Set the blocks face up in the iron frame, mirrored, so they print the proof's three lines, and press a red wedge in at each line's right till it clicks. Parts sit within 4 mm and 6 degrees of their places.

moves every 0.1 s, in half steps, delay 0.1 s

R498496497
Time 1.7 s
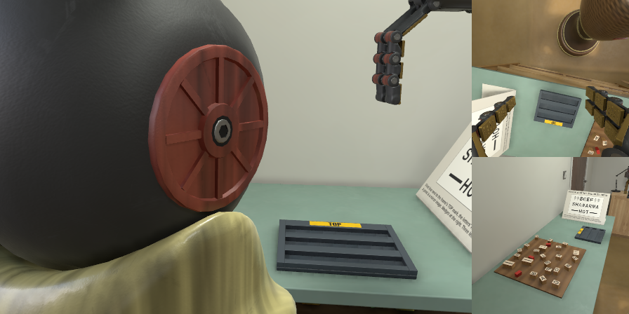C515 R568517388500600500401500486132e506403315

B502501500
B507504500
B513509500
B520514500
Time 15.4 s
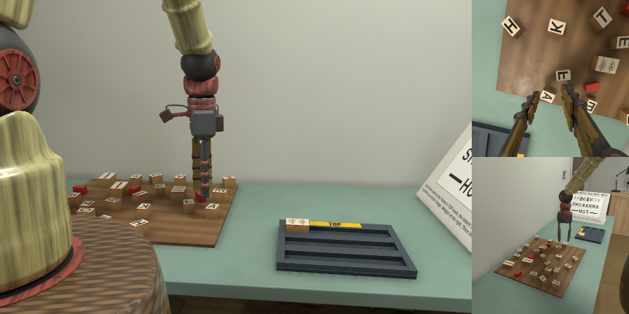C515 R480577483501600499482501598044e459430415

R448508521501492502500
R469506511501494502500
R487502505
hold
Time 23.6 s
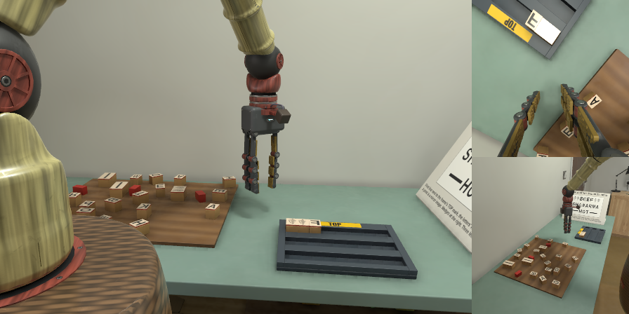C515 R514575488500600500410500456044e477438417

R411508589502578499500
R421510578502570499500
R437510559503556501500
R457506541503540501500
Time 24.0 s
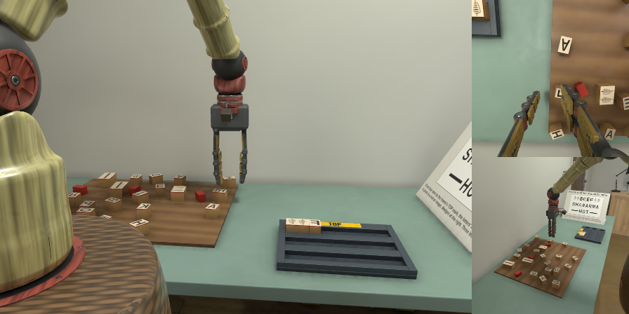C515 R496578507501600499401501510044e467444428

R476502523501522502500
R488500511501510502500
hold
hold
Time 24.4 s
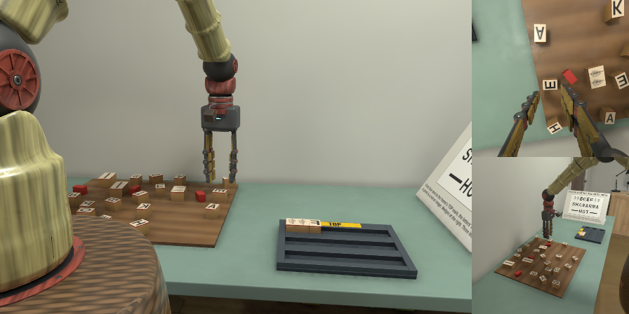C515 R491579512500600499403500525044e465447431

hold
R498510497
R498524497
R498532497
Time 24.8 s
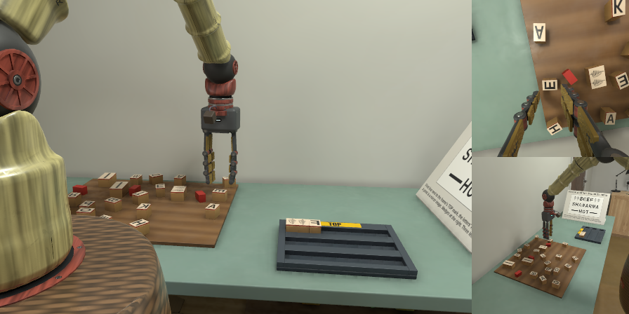C515 R491581512500600500403500525044e465448432

R499526498
R499518498
R499508498
R498502497
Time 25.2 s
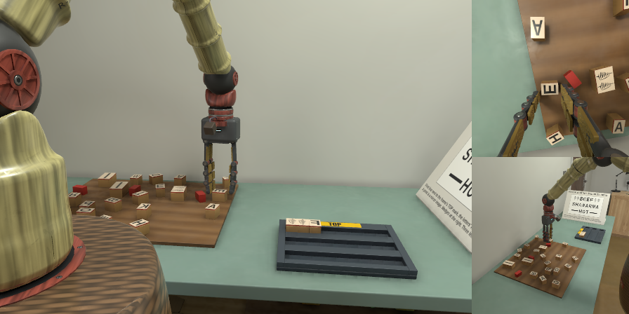C515 R491587512500600500403500525044e465451434

hold
hold
R499496498500500500480
hold
hold
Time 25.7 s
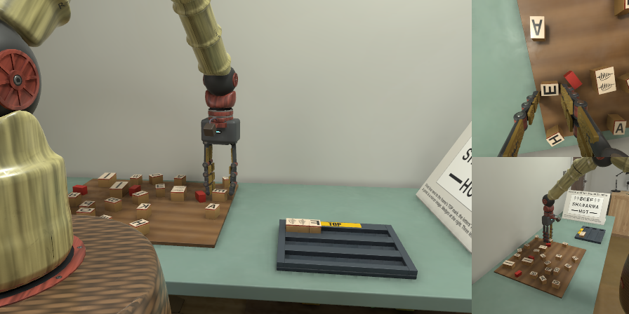C515 R491587512500600500403500525044e466452434

hold
hold
hold
hold
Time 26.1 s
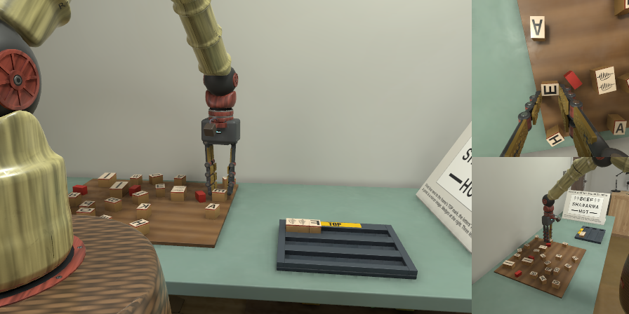C515 R491587512500600500403500525033e466452434

hold
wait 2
R499484498
R499470498
R501452497502502499500
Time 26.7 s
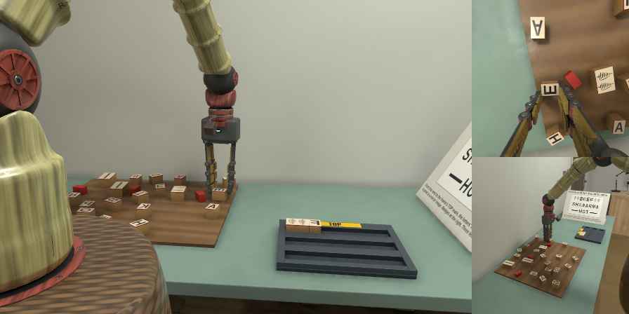C515 R491586512500600500403500525033e465451434

R504444491500504500500
R521450476500516500500
R544468456500530500500
R570484434500546500500
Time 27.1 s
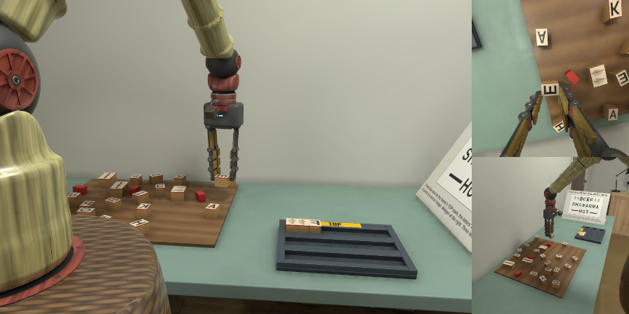C515 R495576509500600500406500533033e465445429

R588490417498558501500
R596496407498566501500
R598496406499566498500
R595496405499566498500
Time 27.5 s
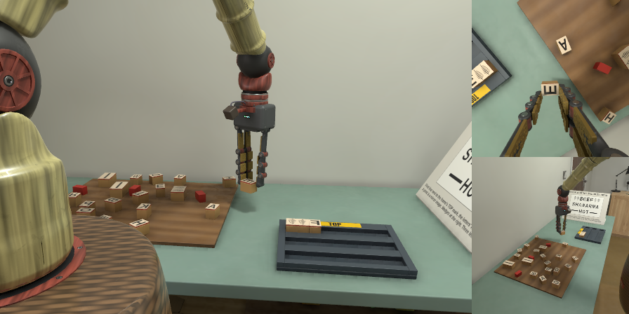C515 R511575494499600501425499566033e474440420

R595496405499566498500
R598500406497566499500
R596502407497566499500
R590506416498560497500
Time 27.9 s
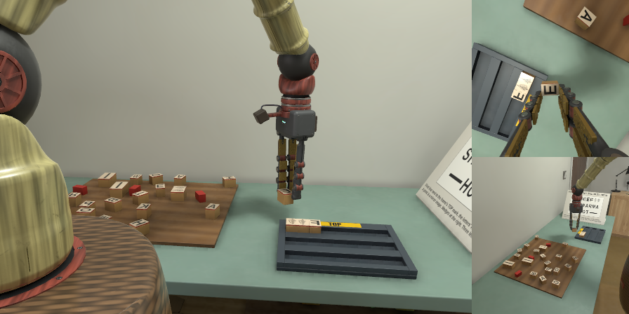C515 R532575474499600501465499594033e485437410

R579508424498554497500
R559508443499542498500
R541506460499530498500
R524502477499516498500
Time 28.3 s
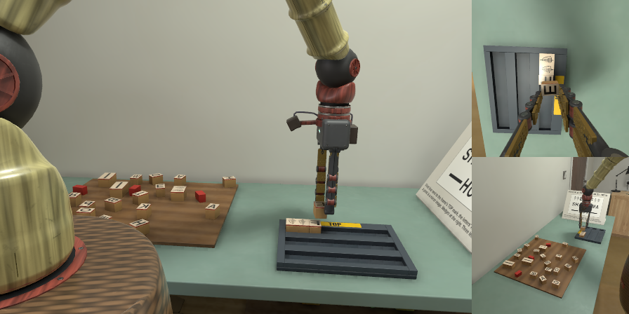C515 R551578457500600500507500600033e494438403

R509500488499506498500
R501498495499502498500
hold
R499496498
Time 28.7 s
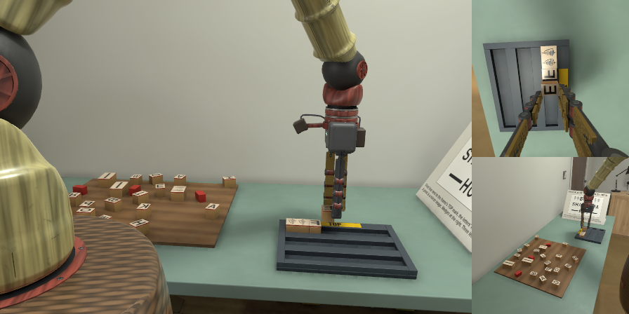C515 R553579454500600500513500599033e496439402

hold
R499498498
R498506497
R498516497
R498522497
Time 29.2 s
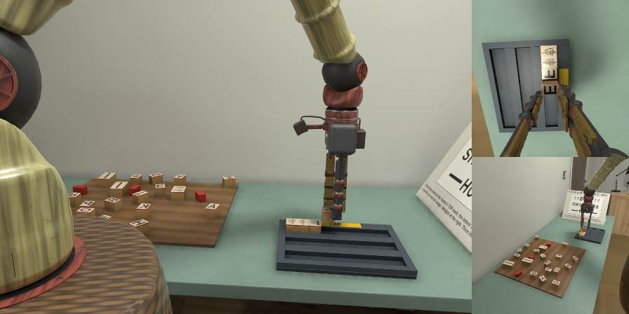C515 R553580454500600500512500599033e496439402

R499522498
R497520499
R496516498
R496512498
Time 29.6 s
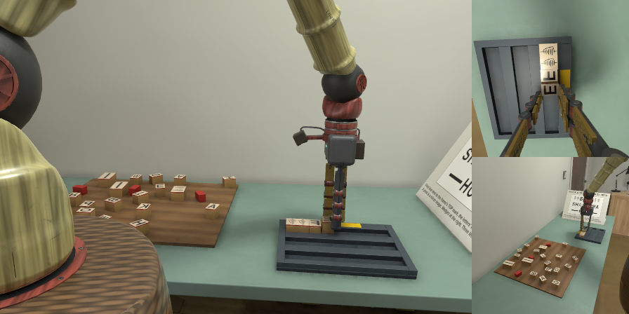C515 R553585454500600499512500599033e498442403

R496506498
hold
hold
R499498498500500500511
hold
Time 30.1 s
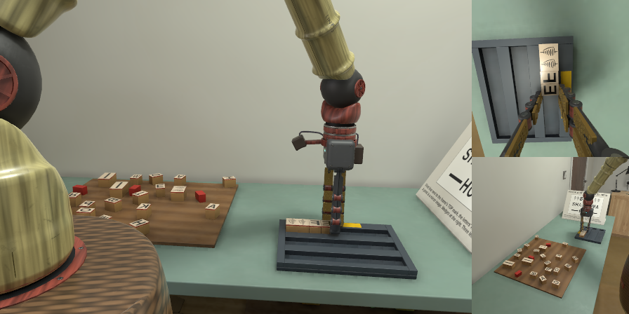C515 R553587454500600500512500599033e498443404

hold
hold
hold
hold
R499492498
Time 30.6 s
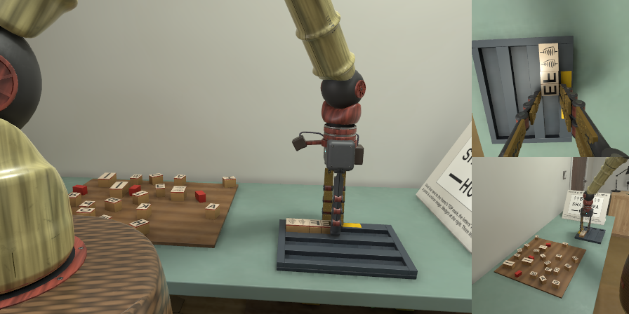C515 R553588454500600499512501599043e498444404

R498484497
R496472498
R489454504
R475444512500498500500
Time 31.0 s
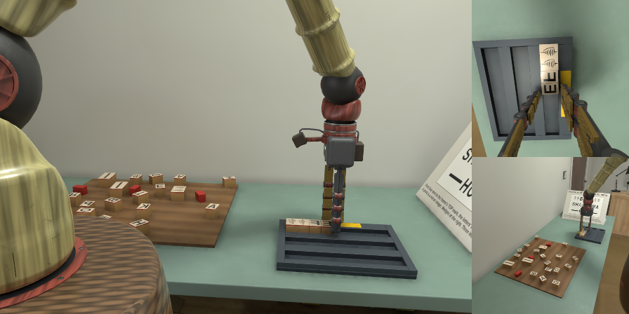C515 R553586454500600500512500599044e497442403

R444452530500494500500
R412468548500492500500
R392484560500492500500
R384492567501490502500
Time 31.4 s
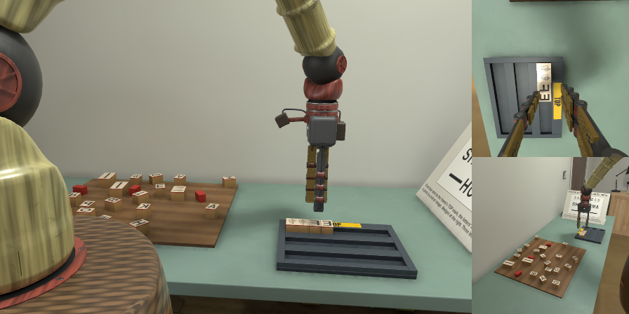C515 R542576461501600500509500600044e489435404

R380498567501490502500
R381496569501490502500
R381496569501490502500
R381496569501488502500
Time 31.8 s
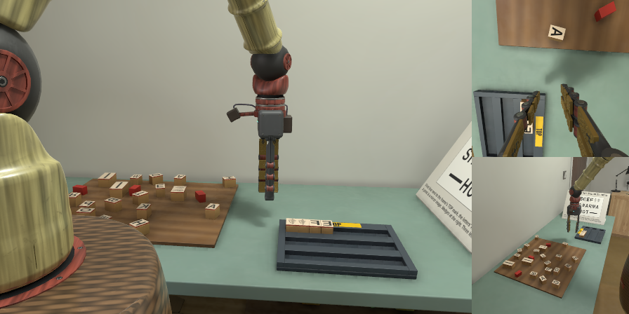C515 R516575476501600500502500600044e476434411

R381496569501488502500
R381496569501490502500
R381498569501490502500
R380498567501490502500
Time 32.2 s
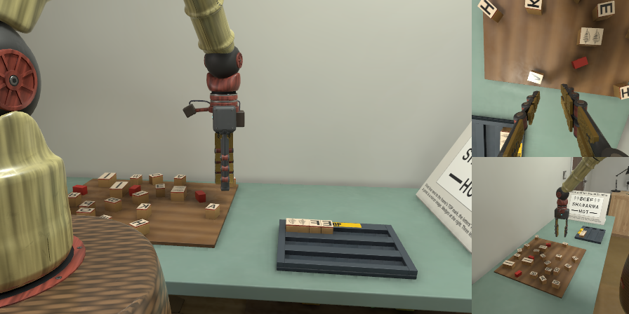C515 R491575491501600499494501600044e463435419

R381498569503490501500
R384502567501490502500
R393506562501490502500
R403510556501492502500
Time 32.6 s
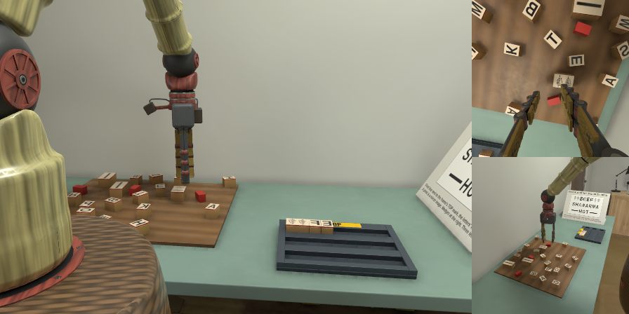C515 R466576506501600499486501599044e451439427

R425510541503494501500
R448506530503494501500
R472504516
R488502507
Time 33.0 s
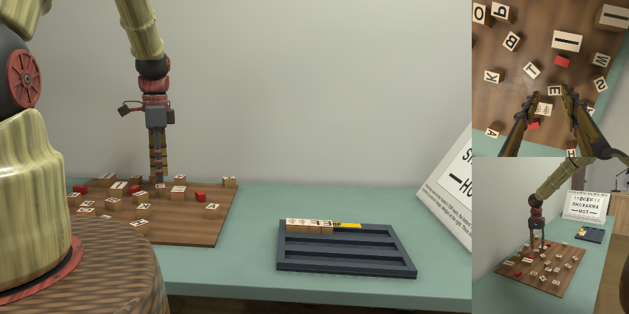C515 R449578516501600499481501598044e443444433

hold
R500496500501500502500
hold
hold
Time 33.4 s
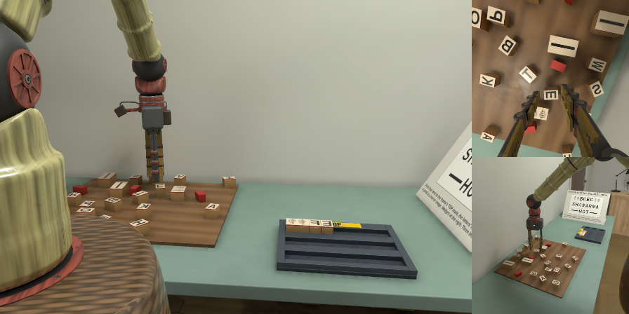C515 R447579518501600500481500598044e442445434

hold
hold
hold
R502496496
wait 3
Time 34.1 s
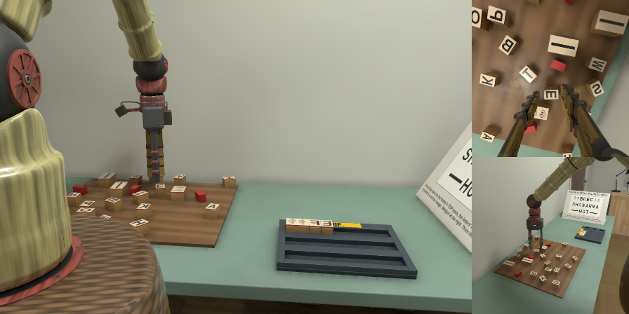C515 R448579518500600500481500598044e442445434

R500510500
R498524501
R499532498
R499530498
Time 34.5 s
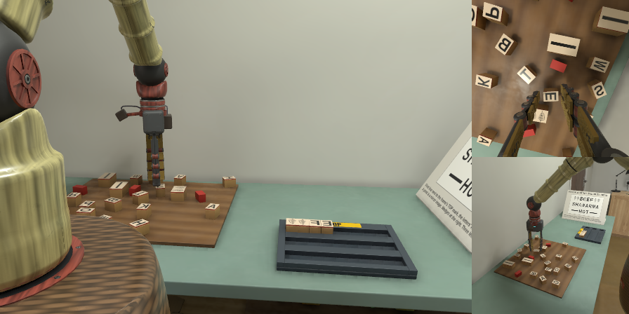C515 R448582518500600500481500598044e442447435

R499520498
R501510497
hold
hold
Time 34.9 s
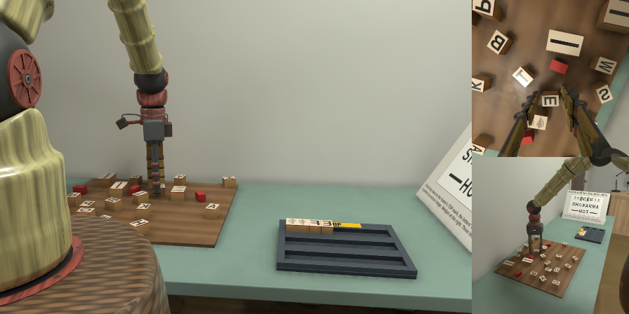C515 R448587518500600500481500598044e442450437

R499496498500502500480
hold
hold
hold
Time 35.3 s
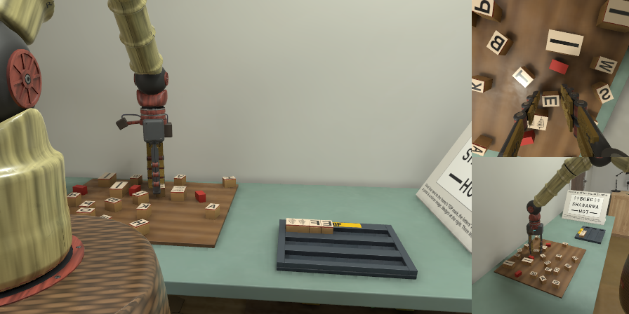C515 R448587518500600500481500598044e442450437

hold
hold
hold
hold
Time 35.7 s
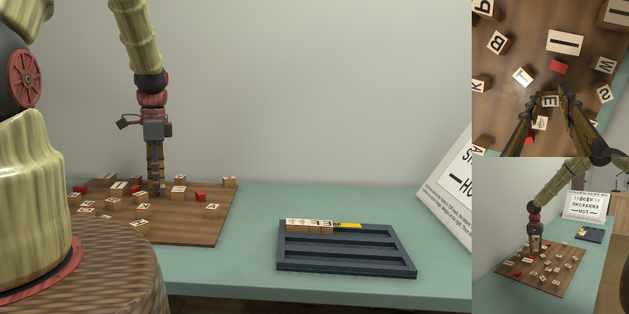C515 R448587518500600500481500598033e442450437

hold
hold
R499486498
R501472497
R501452497500498500500
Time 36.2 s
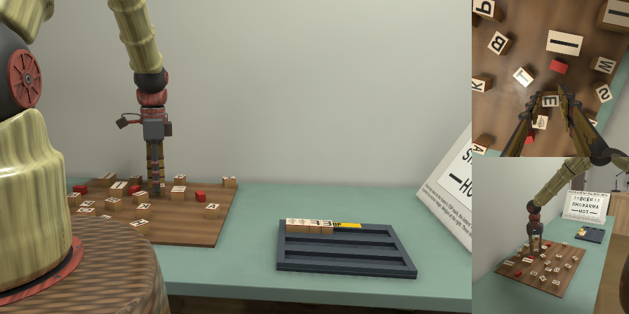C515 R447586518500600500481500598033e442450437

R508442493500494500500
R528450484500480500500
R553468467500462500500
R584486449500440500500
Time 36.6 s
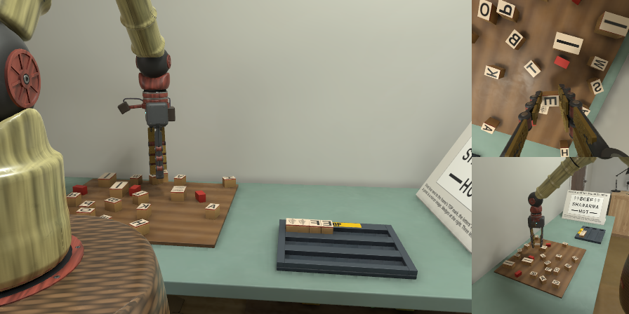C515 R451576516501600500471500596033e443443432

R606492439500424500500
R616496433498416501500
R618496432498414501500
R617498430499414498500
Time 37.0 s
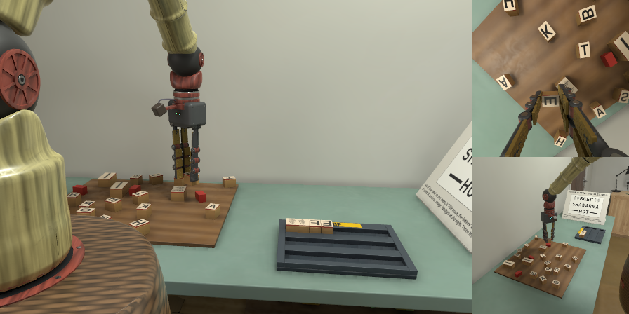C515 R471575504500600501430499571033e454438425

R617496430499414498500
R617496430499412498500
R615496431501412497500
R615498431501414497500
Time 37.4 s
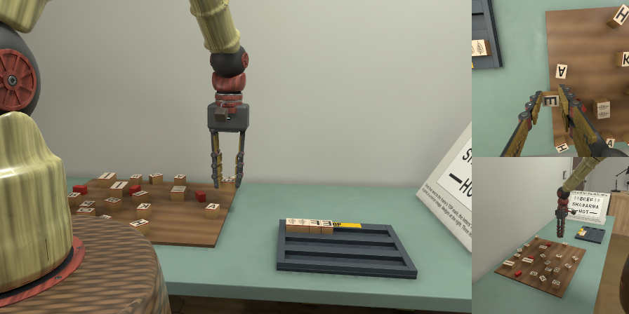C515 R499575488499600500400499507033e467435418

R615496431499414498500
R618496432499412498500
R618496432499412498500
R615500431499414498500
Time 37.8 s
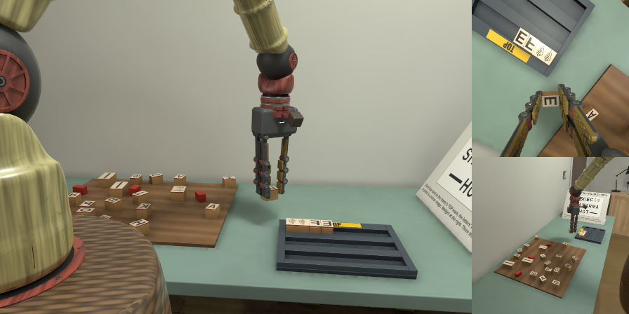C515 R525575473499600500416499445033e479435410

R613502432501416497500
R606506439501420497500
R593508446501430497500
R572508456499446498500
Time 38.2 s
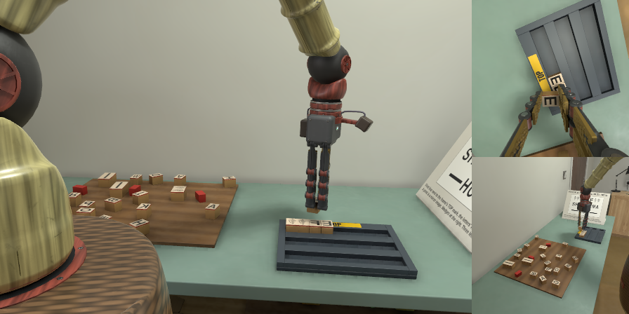C515 R548576459499600500462500407033e492437404

R551506468499460498500
R529504483499476498500
R512500493501490497500
Re511502507
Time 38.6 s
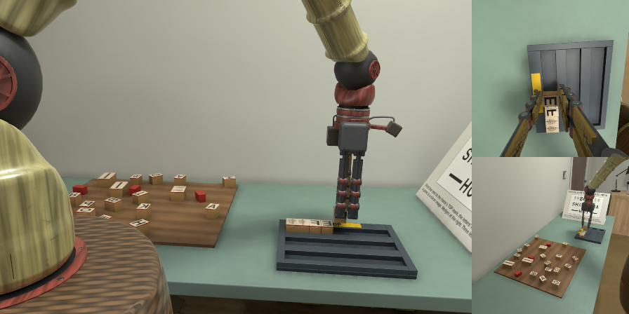C515 R558579454499600500487499401033e498441401

hold
hold
hold
hold
hold
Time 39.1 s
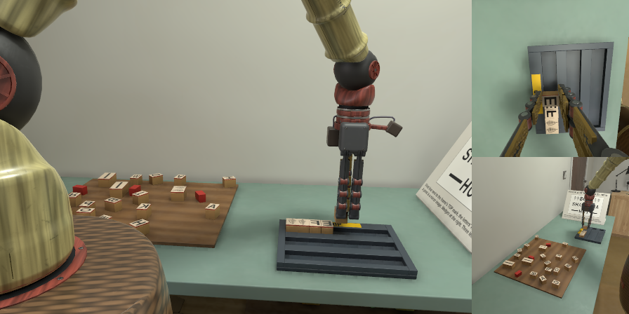C515 R558579454500600500487500401033e499440401

hold
R496494498
hold
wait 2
R496508498501498502500
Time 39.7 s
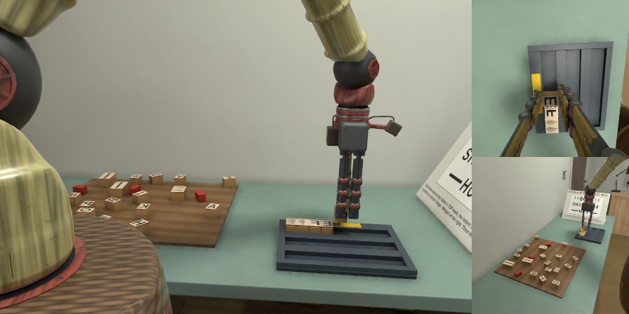C515 R558578454500600500487500401033e498440401

R496518498501496502500
R498524497
R499520498
R497520499
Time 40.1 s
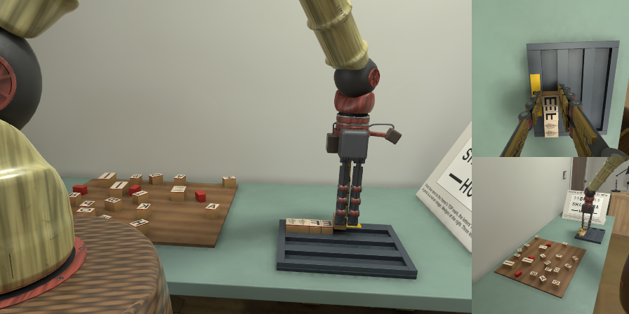C515 R558583454499600500488500401033e500442402

R496518498
R496512498
R496506498
hold
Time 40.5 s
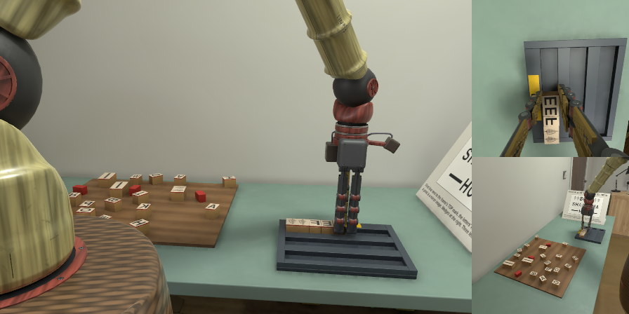C515 R558587454499600500488500401033e501445403

hold
hold
R499496498499500498511
hold
R499496498500500500500
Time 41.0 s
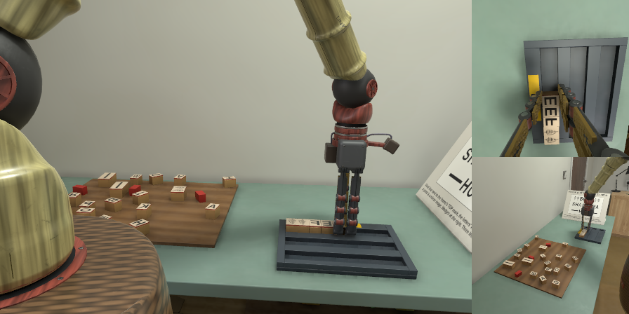C515 R558587454500600500488500401033e501445404

hold
hold
hold
hold
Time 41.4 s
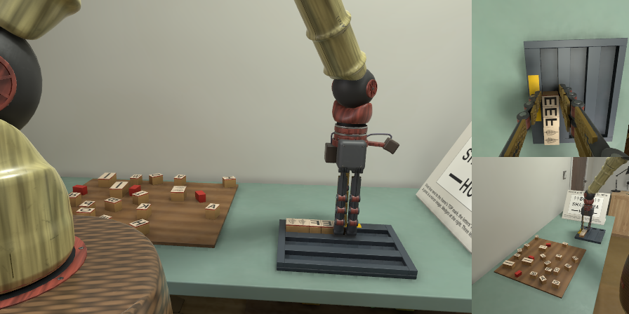C515 R558587454500600500488500401040e501445404

hold
R498492497
R498480497
R493464500500498500500
